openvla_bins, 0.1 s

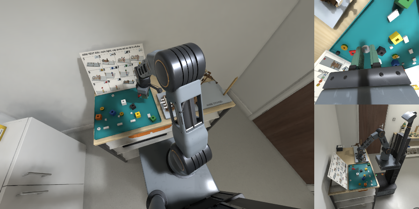R -76 -60 737, -1 57 82, -25 80 -55, 19. Base. Camera 682, 0 -57 -82

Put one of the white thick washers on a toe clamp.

147 120 131 128 141 147 1 128 128 128
